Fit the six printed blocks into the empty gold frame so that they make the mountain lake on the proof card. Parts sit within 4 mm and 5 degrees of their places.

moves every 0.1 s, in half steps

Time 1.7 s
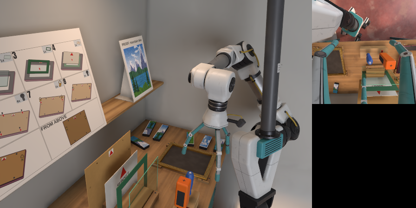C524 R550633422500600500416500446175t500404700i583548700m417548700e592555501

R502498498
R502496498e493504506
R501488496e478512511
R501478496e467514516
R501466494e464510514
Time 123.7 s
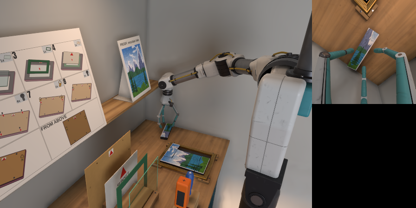C524 R521682576500600500403500525073t500457700i537521700m463521699e586570521

hold
hold
R501520496500502500500
R501542496
R501554496
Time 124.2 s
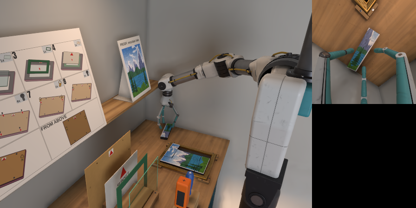C524 R521685576500600500403500526074t500456700i537522700m462522699e584572520

R501550496
R501530496
hold
hold
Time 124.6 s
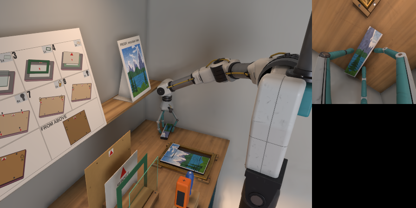C524 R521692576501600500403501526074t500456700i537522700m462522699e581577518

hold
R501496496
hold
Rt500506500i495497500m505497500
Rt500511500i490494500m510494500
Rt500512500i490494500m510494500
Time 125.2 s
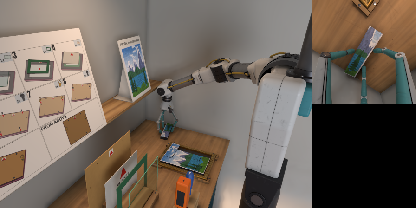C524 R521692576500600500403500526064t500462700i533519700m467519699e581577518

Rt500507500i489494500m510494500
Rt500499500i501500500m510493500
Rt500504499i499497499m501498499
Rt500510498i495495498m503496498
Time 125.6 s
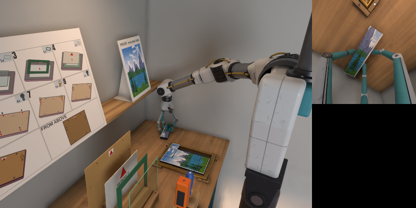C524 R521692576500600500403500526054t500462700i528517700m475516700e581577518

Rt500516497i488492497m505494497
R501482496t500516497i487490497m510491497
R503456493500502500500t500514497i490489497m510490497
R514436479502518500500t500513497i494489497m509489497e546454521
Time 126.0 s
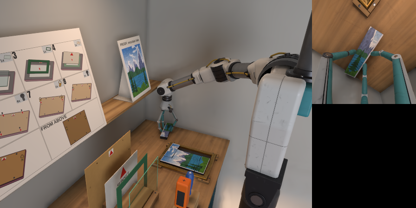C524 R521690576500600500403500526049t500465700i522517699m476517699e582576519

R535432447502544500500i496489498m506489498e585440530
R557442414500572500500e619436527
R575464387500594502500e635450519
R582480373498608502500i491492497m509492497
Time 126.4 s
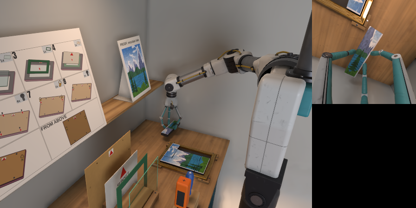C524 R527682568501600501413500550049t500464700i523516699m477516699e600565524

R587492364498614500500
R586496362498618500500
R588496362498618500500i493490497m506492498
R586496362498618500500
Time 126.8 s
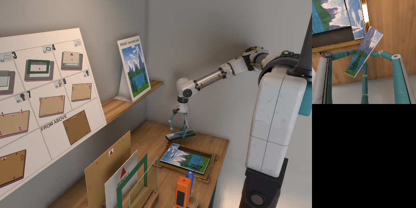C524 R543680544500600501468499595047t500465699i521517698m479517698e621563523

R587498364498616500500
R579502374498610500500i494490498m505491498
R565512397498590500500
R547516426500566500500
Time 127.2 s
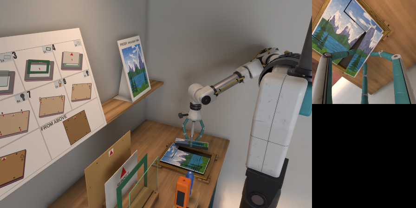C524 R555681526500600500523500597047t500464699i521517698m479517698e636563519

R525514457
Ri495489498m505490498
R502500491498506500500
R501498496498502500500
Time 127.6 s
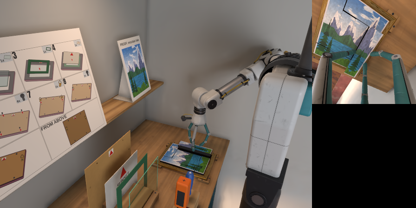C524 R559683518500600500543500590047t500464699i521516698m479516698e638564518

hold
Ri495489498m504490498
R502504500
R500514502498498500500e495496503
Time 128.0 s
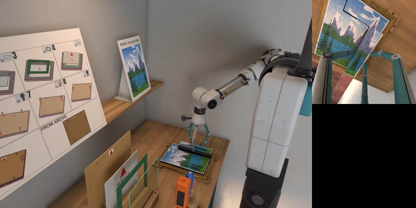C524 R559683518500600500544500590047t500464699i521516698m479516698e638564518

R500520502496498501500
R498518502495498503500
R498514500493500504500
R500510500491500506500i496489498m503490498
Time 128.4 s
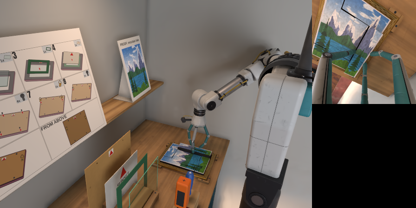C524 R559687519499600497543503590047t500464699i521516698m479516698e637564519

R500508500487500507500
R502506502485500507500
R503506503485500507500
R504504501487500507500
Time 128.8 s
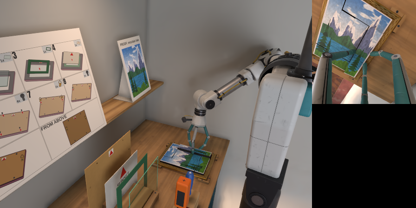C524 R559689519495599489543512590047t500464699i521516698m479516698e637563519

R504502501491500504500
hold
hold
Ri497489498m502490499
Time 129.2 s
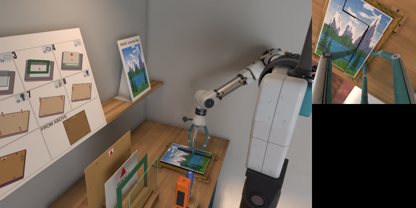C524 R559689519493599485542517589047t500464699i521516698m479516698e638563519

R499498496
hold
Rt500510498i498493499m501493499
Rt500502500i500498500m500498500
R502498498t500499500i501500500m499500500
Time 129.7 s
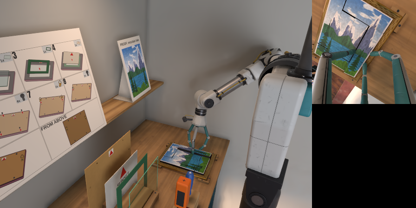C524 R559689519493599485542516589048t500463699i521516698m478516698e638563519

Rt500499500i501501500m499501500
Rt500499500i502501500m498501500
Rt500498500i503501500m497501500
Rt500494500i511505500m490504500
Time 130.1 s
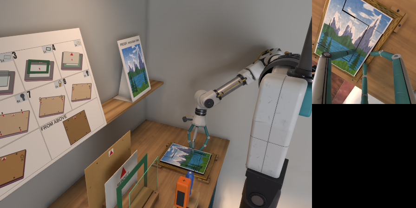C524 R559689519493599485542516589051t500461700i523517698m477517698e638563519

Rt500493500i517507501m487505501
Rt500496500i518507501m487505501
R501492496t500501500i514505501m491503501
R501472496t500496500i515506501m488505501
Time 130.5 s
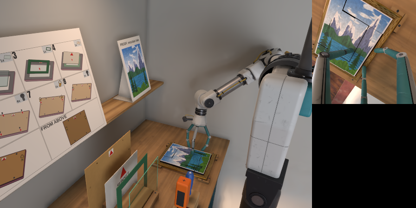C524 R559689519493599485542516589076t500455700i540523699m463522699e638563519

R499442496t500490500i517508500m486507500
R500402498t500484500i511506500m487508500
R499374496t500483500i508506500m488507500
R501356496t500483500i507506500m488508500
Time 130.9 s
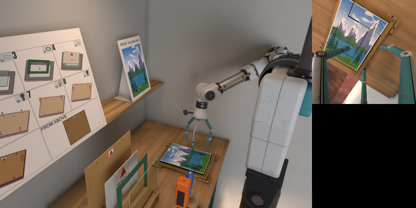C524 R559677519493599485542516589110t500440700i555531699m448530700e644560517

R498352490t500483500i511507500m486508500
R489356480503500497500t500483500i513508500m485509500
R475376461509500496500t500483500i515508500m485509500
R453414428516500490500t500483500i515509500m485509500
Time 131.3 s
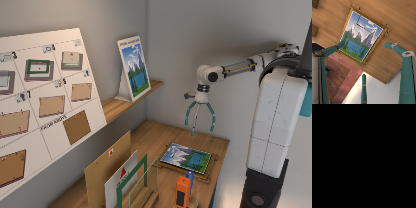C524 R558654517493599487542514589151t500417700i570540700m429541700e650556514

R441452409522500489500t500486500i513508500m487507500e433496531
R441478409520500489500
R453492428517500492500
R474496457
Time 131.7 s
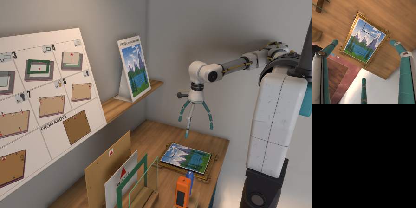C524 R549648505499600499543502590175t500403700i583548700m416548700e638556519

hold
hold
hold
hold
